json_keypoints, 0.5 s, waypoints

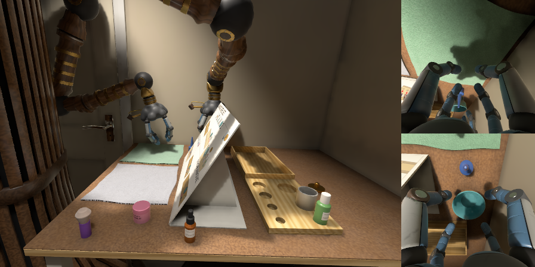R 632 74 85, 1 0 -100, 88 47 0, 109, tips 0 -64 179, 65 0 179, 0 64 179, -65 0 179. L 392 141 66, 28 -1 -96, -64 74 -20, 52, tips 0 36 179, 36 0 179, 0 -36 179, -35 0 179. Base. Camera 276 -780 349, 31 91 -27, 95 -31 4
{"right": {"points": [631.6, 73.9, 205.0, 575.5, 43.5, 84.8, 689.1, 103.8, 85.3], "thumb": [0.0, -64.1, 178.9], "index": [64.6, 0.1, 179.2], "middle": [-0.1, 64.0, 179.0], "ring": [-64.5, 0.0, 179.0]}, "left": {"points": [359.2, 143.0, 181.1, 369.4, 168.1, 58.8, 415.5, 114.8, 72.8], "thumb": [0.0, 35.9, 178.9], "index": [35.6, 0.0, 178.7], "middle": [0.0, -35.6, 178.7], "ring": [-35.3, 0.0, 178.7]}, "base": [0.0, 0.0, 0.000]}

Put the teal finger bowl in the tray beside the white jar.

{"right": {"points": [631.0, 75.8, 183.7, 574.0, 45.4, 63.8, 687.8, 105.9, 63.6], "thumb": [0.0, -64.4, 178.9], "index": [64.9, 0.1, 179.3], "middle": [-0.1, 64.3, 179.0], "ring": [-64.2, 0.0, 179.3]}, "left": {"points": [359.6, 142.7, 181.2, 369.9, 167.8, 59.0, 415.8, 114.7, 72.8], "index": [35.9, 0.0, 178.8], "middle": [0.0, -35.9, 178.8], "ring": [-35.6, 0.0, 178.8]}, "base": [0.1, 0.1, 0.000]}
